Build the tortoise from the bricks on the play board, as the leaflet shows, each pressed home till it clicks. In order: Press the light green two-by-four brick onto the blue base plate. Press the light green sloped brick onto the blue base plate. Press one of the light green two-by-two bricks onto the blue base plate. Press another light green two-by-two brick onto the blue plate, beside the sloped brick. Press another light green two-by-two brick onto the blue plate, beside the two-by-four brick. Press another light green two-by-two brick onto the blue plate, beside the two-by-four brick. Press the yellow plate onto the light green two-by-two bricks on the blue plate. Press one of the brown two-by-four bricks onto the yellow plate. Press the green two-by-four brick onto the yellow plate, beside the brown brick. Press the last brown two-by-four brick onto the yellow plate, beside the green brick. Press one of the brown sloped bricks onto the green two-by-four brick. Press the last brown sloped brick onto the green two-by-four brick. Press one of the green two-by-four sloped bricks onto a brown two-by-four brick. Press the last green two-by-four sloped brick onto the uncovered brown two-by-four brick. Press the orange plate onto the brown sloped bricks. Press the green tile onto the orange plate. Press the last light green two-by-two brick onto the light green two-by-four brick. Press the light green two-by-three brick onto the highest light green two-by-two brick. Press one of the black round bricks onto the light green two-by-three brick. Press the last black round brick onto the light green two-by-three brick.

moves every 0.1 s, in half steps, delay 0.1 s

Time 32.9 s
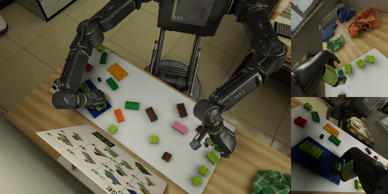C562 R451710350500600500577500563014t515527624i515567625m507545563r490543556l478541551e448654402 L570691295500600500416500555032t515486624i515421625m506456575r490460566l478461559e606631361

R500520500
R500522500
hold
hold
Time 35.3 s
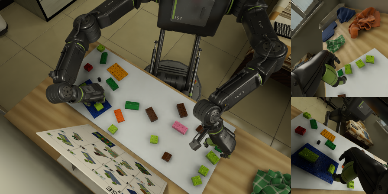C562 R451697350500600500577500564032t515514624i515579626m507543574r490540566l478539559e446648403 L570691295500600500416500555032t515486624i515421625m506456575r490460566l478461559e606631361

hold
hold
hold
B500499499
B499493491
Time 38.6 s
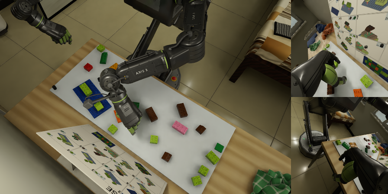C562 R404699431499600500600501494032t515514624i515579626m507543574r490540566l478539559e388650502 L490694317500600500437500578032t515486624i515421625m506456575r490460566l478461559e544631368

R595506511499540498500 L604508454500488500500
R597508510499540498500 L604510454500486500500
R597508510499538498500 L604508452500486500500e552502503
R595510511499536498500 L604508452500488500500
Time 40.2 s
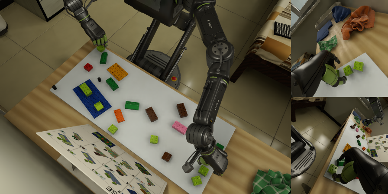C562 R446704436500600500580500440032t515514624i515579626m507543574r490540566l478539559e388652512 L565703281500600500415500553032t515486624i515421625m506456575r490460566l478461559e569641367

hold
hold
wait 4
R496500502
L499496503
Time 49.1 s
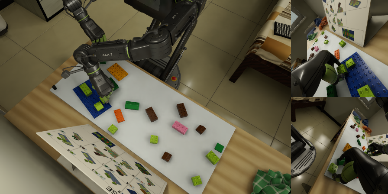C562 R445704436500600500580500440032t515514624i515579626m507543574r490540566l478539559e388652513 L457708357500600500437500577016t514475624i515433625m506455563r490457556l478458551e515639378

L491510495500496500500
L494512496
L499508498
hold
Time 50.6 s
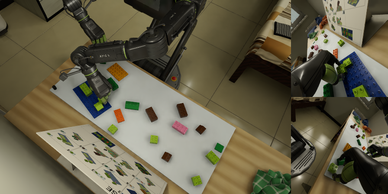C562 R445704436500600500580500440032t515514624i515579626m507543574r490540566l478539559e388652513 L455710356500600500434500575016t514475624i515433625m506455563r490457556l478458551e512642380

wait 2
Lt503477493i504523492m500500501r500500501
Lt504466486i506533485
L503504501t504465486i506534485
L503508501i506534484
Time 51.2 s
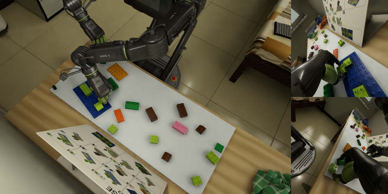C562 R445704436500600500580500440032t515514624i515579626m507543574r490540566l478539559e388652513 L455710356500600500434500575015t515474624i516434625m506455563r490457556l478458551e512641380

L503510501m500500499r500500499
L503514501t505465486
L501518502
L501520502
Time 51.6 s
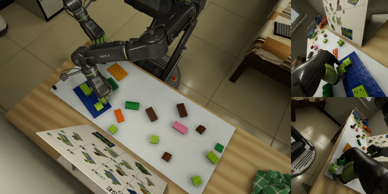C562 R445704436500600500580500440032t515514624i515579626m507543574r490540566l478539559e388652513 L455711356500600499434500575014t514474624i515434625m506455563r490457556l478458551e512642380

L502522504
L502524504
hold
L501524502
hold
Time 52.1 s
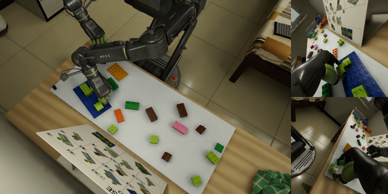C562 R445704436500600500580500440032t515514624i515579626m507543574r490540566l478539559e388652512 L455712356500600499434501575014t514473624i515434625m506455563r490457556l478458551e512643380

hold
L503510501t502482495i503518494
L504498500t499500500i500501500
L503496501t500502500i500498500
Lt500503500i500496500
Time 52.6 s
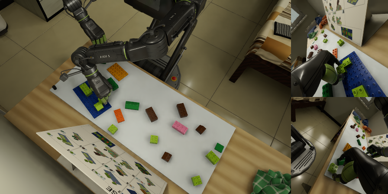C562 R445704436500600500580500440032t515514624i515579626m507543574r490540566l478539559e388652512 L455711356500600500434500575017t513476624i515433625m506455563r490457556l478458551e512643380

L503492503t501510500i500489500m500501503r500501502l500501501
L505484502t501512500i500486500m500501507r500503503l501502505
L507474497500502500500t501509500i500491500m500501509r500501505l500501503
L515466489500506500500t501503500i500497500r500501503l501502505
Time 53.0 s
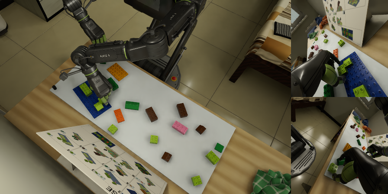C562 R445704436500600500580500440032t515514624i515579626m507543574r490540566l478539559e388652513 L455709357500600500435500576032t514485624i515421625m506456567r490459558l478459554e512642380

L537462474501516502500m500500505r500500502l501501504e547462474
L559464460501526502500r500499504
L578472444500532500500t500499500m500500502r500500504l501501502
L589482435500534500500l500500502
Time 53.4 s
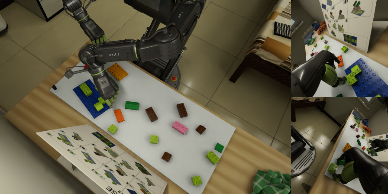C562 R445704436500600500580500440032t515514624i515579626m507543574r490540566l478539559e388652513 L464702350500600500446500584033t515486624i515420625m506457573r490459563l479461558e523635374

L595488430500536500500e618480470
L595494430500538500500r500501501e621486480
L595500430500538500500r500501501e618494490
L595504430500536500500e614500498
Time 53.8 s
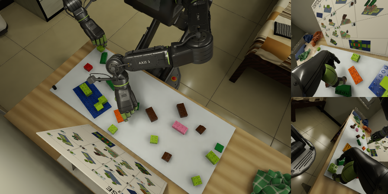C562 R445704436500600500580500440032t515514624i515579626m507543574r490540566l478539559e388652513 L484700334500600500472500596033t515486624i515420625m506457574r490459565l478461560e548631367

L594506431500536500500r500500501
L593510433500536500500
L584512439500534500500
L571510448500530500500
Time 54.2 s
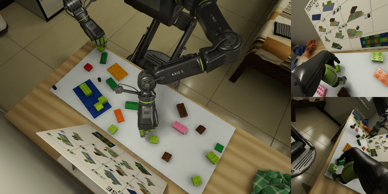C562 R445704436500600500580500440032t515514624i515579626m507543574r490540566l478539559e388652513 L504703319500600500499500600033t515486624i515420625m506457574r490460566l478461560e572632368

L550508464500520500500e541506512
L532508479498512501500e524498509
L516504491e513502505
L507502497
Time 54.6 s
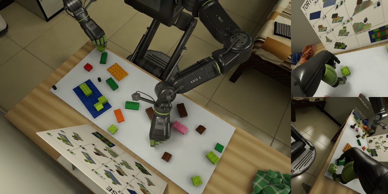C562 R446704436500600500580500440032t515514624i515579626m507543574r490540566l478539559e388652513 L514705312500600500512500599033t515486624i515420625m506457574r490460566l478461560e583634371

hold
L501498502500500500500
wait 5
L499496503
L497496503
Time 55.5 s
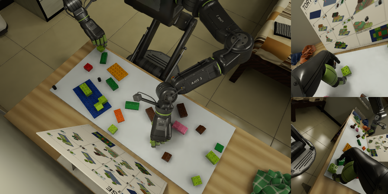C562 R446704436500600500580500440032t515514624i515579626m507543574r490540566l478539559e388652513 L515705311500600500513500599033t515486624i515420625m506457574r490460566l478461560e584635371

hold
hold
hold
L497518503t500495500i500505500
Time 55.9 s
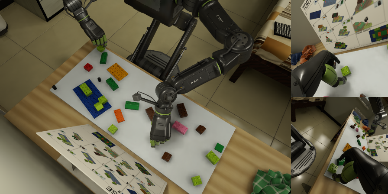C562 R445704436500600500580500440032t515514624i515579626m507543574r490540566l478539559e388652513 L514705311500600500513500599033t515486624i515420625m506457574r490460566l478461560e583634371

L496534506500498500500
L498534505i500505500
L501522502t500496500i500505500
Li500505500
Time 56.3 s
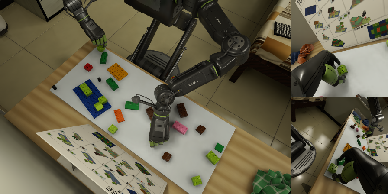C562 R445704436500600500580500440032t515514624i515579626m507543574r490540566l478539559e388652513 L514712312500600500512500599026t515481624i515425625m506457574r490460566l478461560e582637371

L501500502t500497500i500505500
Lt500497500i500505500
Lt500496500i500505500
Li500505500
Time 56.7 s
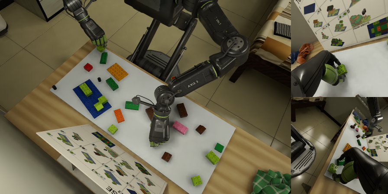C562 R446704436500600500580500440032t515514624i515579626m507543574r490540566l478539559e388652513 L514712312500600500512500599020t515478624i515431625m506457574r490460566l478461560e582637371

Lt500496500i500505500
Lt500498499i500503499
Lt500493499i501508498m500500498r500500498l500500498
L499496503t501487497i502513496m500500497r500500497l501500497
L495482504t501486497i502513496m500500497
L485466507500496500500t501485496i502514496m500500497r500500497l501499497
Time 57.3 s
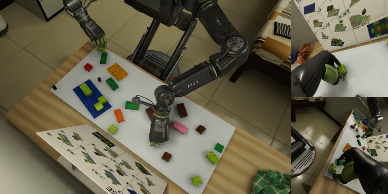C562 R445704436500600500580500440032t515514624i515579626m507543574r490540566l478539559e388652513 L514712312500600500512500599017t515476624i515434625m506457573r490460565l478461559e582637371

L467454515500488500500t501485497m500500497r500500497
L446450527499480498500m500500497l500500498e453474489
L428452535499476498500t501486497m500500497r500500497l500500498e430468486
L419458539500474500500
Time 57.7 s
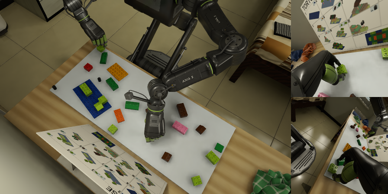C562 R446704436500600501580500440032t515514624i515579626m507543574r490540566l478539559e388652513 L507704315500600500503500600015t515475624i515434625m507456569r490460561l479460555e577634369

L417466540500474500500m500500497r500499497l500499498
L415470541500474500500
L414478542500472500500m500500497r500499498l500499498
L412482543500472500500e391492508
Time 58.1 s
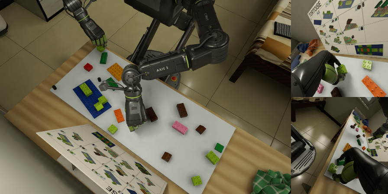C562 R445704436500600501580500440032t515514624i515579626m507543574r490540566l478539559e388652513 L491697322500600500486500599016t515475624i515434625m507456566r490459559l479460553e558630367

L412488543500474500500e389494516
L413490540500474500500m500499499r499499499l500499499
L414498542500474500500
L414504542500474500500
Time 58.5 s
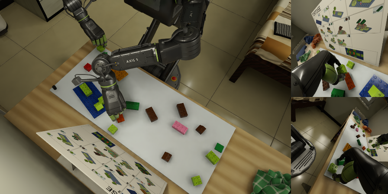C562 R445704436500600500580500440032t515514624i515579626m507543574r490540566l478539559e388652513 L469694332500600500463500593016t515475624i515434625m507456564r490459557l478459552e534629370

L415514539500472500500r500498499
L418524538500472500500
L431538532498476501500
L447546524498480501500
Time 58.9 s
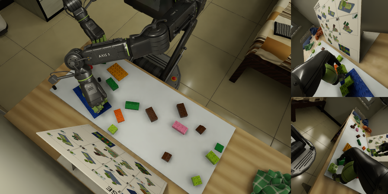C562 R445704436500600500580500440032t515514624i515579626m507543574r490540566l478539559e388652513 L450697341500600500445500583016t515475624i515434625m507455563r490457556l478458551e510636382

L472544515500486500500e435558565
L490534507500490500500
L501522502
L503510501
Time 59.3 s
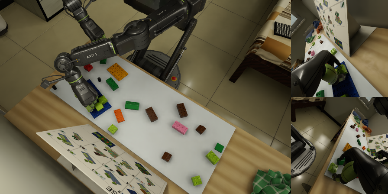C562 R445704436500600500580500440032t515514624i515579626m507543574r490540566l478539559e388652513 L442707345501600501435500576016t515475624i515434625m507455563r490457556l478458551e495648396

hold
hold
hold
hold
hold
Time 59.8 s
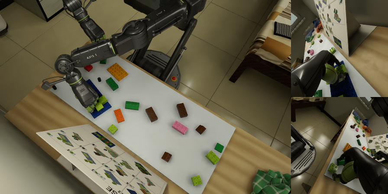C562 R445704436500600500580500440032t515514624i515579626m507543574r490540566l478539559e388652513 L441708345501600500435500576016t515475624i515434625m507455563r490457556l478458551e494649397

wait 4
L506498499
hold
hold
L503498503
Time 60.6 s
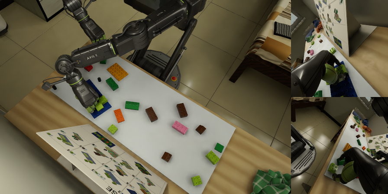C562 R445704436500600500580500440032t515514624i515579626m507543574r490540566l478539559e388652513 L442708344501600500435500576016t515475624i515434625m507455563r490457556l478458551e495649396

hold
hold
L506502504
L509506509
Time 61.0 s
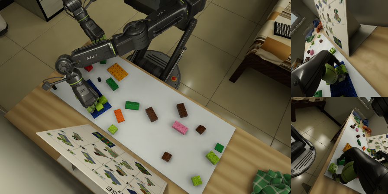C562 R445704436500600500580500440032t515514624i515579626m507543574r490540566l478539559e388652513 L442709345500600500435500576016t515475624i515434625m507455563r490457556l478458551e495649396

L508506507
L506506504
Le503512501
hold
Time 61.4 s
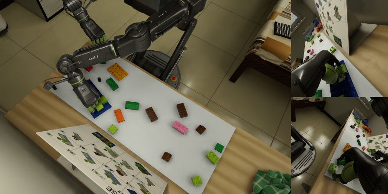C562 R445704436500600500580500440032t515514624i515579626m507543574r490540566l478539559e388652513 L443710346500600500435500576016t515475624i515434625m507455563r490457556l478458551e497649394

hold
L504502500
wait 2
Lt501482495i503517495
Lt503471490i505527490m500500501r500501501l501501501
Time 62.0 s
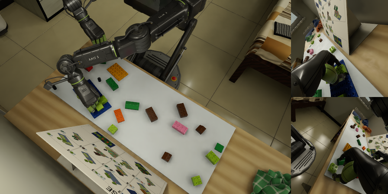C562 R445704436500600500580500440032t515514624i515579626m507543574r490540566l478539559e388652513 L443710346500600500435500576016t515475624i515434625m507455563r490457556l478458551e497650393

L504506500t503465486i506533486
L503510501t503464486i505534485m500499500
L503512501r500499499l500500499
L503514501t503465486m500500499
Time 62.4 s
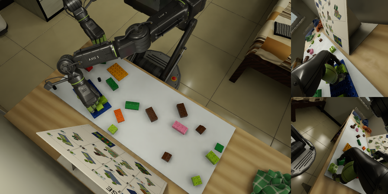C562 R445704436500600500580500440032t515514624i515579626m507543574r490540566l478539559e388652513 L443710346500600500435500576015t516474624i516434625m507455564r490458557l479459552e497650394

L503516501
L503518503
L503520503
L503524503
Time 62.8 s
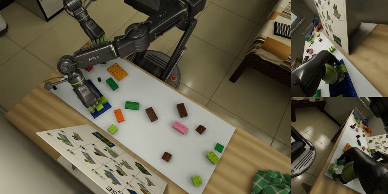C562 R445704436500600500580500440032t515514624i515579626m507543574r490540566l478539559e388652512 L442711346500600499435501576014t515474624i515434625m507455563r490457556l478459551e496651395

hold
hold
R501520502t500505500i500495500 L503510501t503473491i505527490
R500538504 L503498501t501491498i502510498
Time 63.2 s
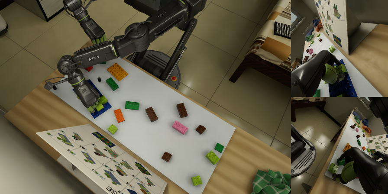C562 R445705436500600500580500440032t515514624i515579626m507543574r490540566l478539559e388652512 L442711346500600499435501576014t515474624i515434625m507455563r490457556l478459551e496651395

R497536503i500494500 L503496501t500501500i499499500
R501522502t499504500i500494500 L502496499t498503500i495497500
R503510501t499504500i500493500 L503492501t499505500i499495500
Rt500504500i500493500 L503484503t499512499i498487499m500501505r500502504l500500503
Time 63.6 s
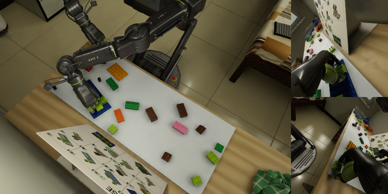C562 R445712437500600501580500440023t515520624i515572626m507543574r490540566l478539559e388655513 L442711346501600500435500576019t515477624i516432626m507455563r490457556l478459551e496651394

Rt500504500i500493500 L505470502499500503500t500510500m500501506r500501503l500501503
Rt500504500i500493500 L504464500t500506500i499493499m500499507r500502507l501502506
Rt500501500i500497499 L504474500i500499500m500500506r500501504l500501503
Rt501506499i501493498r500500499 Lm499500505r500500504l501502503
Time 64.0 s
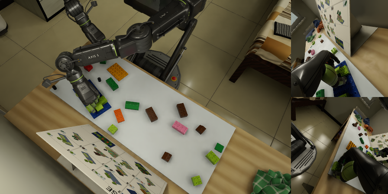C562 R445712437500600500580500440018t515522625i515566626m507543574r490540566l478539559e388655513 L443706346500600500435500576034t515487624i515420625m507456568r490458559l478460554e498648392

Rt501512497i502488496m500500497r500500497l500500497 Lr500500502l501501503
Rt501516496i502485495l501500497 Lm500500502r500500502
Ri502486496m500500497r500500497 Lr500500502
Rt501516497i502485496m500500497r500500497l501501498 Lr500500502
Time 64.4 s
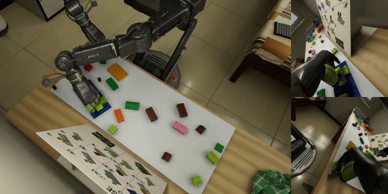C562 R445712437500600500580500440016t515523624i515565625m507544571r490540563l479539557e388655513 L442705346500600500435500576033t515486624i515421625m506456574r490459564l479462558e498647392

R504496500m500500497l501501498 Lr500501501l500499501
Rm500500497r500500497l500500498 Lr500501501
R504496498t501515496m500500497r500500497l500500498
hold
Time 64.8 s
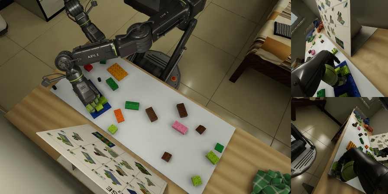C562 R445712437500600500580500440016t515524625i515565626m507544568r490540560l479540554e388655513 L442705346500600500435500576033t515486624i515421625m507456574r490460566l479461559e498647392

Rm500500497r500501497l500501498
hold
R504490498m500500497l500501498 L510496498
R501476493 L523492487500502500500
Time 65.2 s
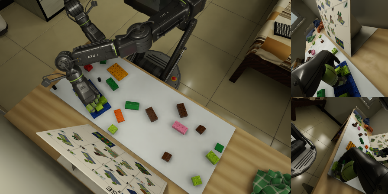C562 R445711437500600500580500440016t515524624i515565626m507544565r490541557l479541552e388655513 L442705346500600500435500576033t515486624i515421625m507456574r490460566l479461560e498647392

R500462476500502500500m500501498r499501499l500501499 L543488474500504500500
R495452452500506500500 L561490461500506500500
R493448426500508500500e498482439 L576492450500508500500e579486442
R490452406500510500500r500502499e504482421 L587494445500510500500e588484442
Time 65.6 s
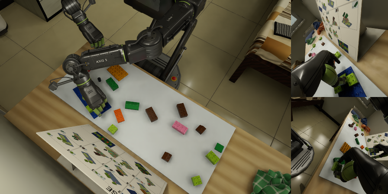C562 R444703429500600500578500438016t515524624i515565626m507545563r490541556l478542551e388653508 L452704339500600500438500578033t515486624i515421625m507456574r490460566l479461560e508646383

R487458394498510501500e510488412 L592494442500510500500
R485466390498510501500e516488409 L594496441501510502500
R484474389500508500500 L594494441500510500500
R486480388500508500500 L594494441500510500500
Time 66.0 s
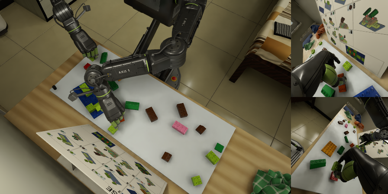C562 R440695405500600500573500432016t515524624i515565626m507545563r490543556l478542551e390650490 L472703326500600500444500583033t515486624i515421625m507456574r490460566l479461560e529643371

R485488386498510501500 L592496442500510500500e581490480
R485496386498510501500 L591498440500510500500
R484506389499510503500 L591498440500510500500
R485520390499510503500 L592498442500510500500
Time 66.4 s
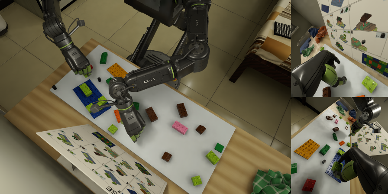C562 R437693383501600501569500428016t515524624i515565626m507545563r490543556l478542551e398649470 L490702314500600500450500587033t515486624i515421625m507456574r490460566l479461560e548641367

R486536403498508501500 L592498442500510500500
R488550426498508501500 L590498443500510500500e558498502
R490552454496508502500 L591498445500510500500e553496504
R493542479 L590496443498510501500e549498506
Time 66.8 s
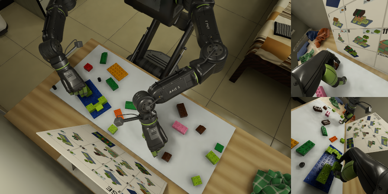C562 R435700361501600501565501424016t515524624i515565626m507545563r490543556l478542551e412652452 L510703301500600501457499590033t515486624i515421625m507456574r490460566l479461560e563642367

R496530495498502501500 L590496443498510501500
R498514501 L589496444500510500500
R499506503 L589500444500510500500
L590502443498510501500
